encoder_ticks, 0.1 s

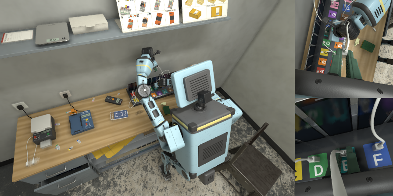R joints 117 5 -106 63 60 -58 73, 706 -8 861, 60 2 -80, 0 -100 -2, 13. L joints 146 16 -90 47 126 -98 -50, 603 89 1207, 0 -42 -91, -100 0 0, 10. Torso joints 388. Base. Camera -231 596 2036, 54 -30 -78, -41 -91 6
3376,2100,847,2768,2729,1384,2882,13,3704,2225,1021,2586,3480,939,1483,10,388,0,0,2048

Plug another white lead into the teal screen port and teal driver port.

3348,2083,841,2725,2730,1399,2866,0,3701,2213,1020,2561,3479,932,1471,0,387,0,0,2048
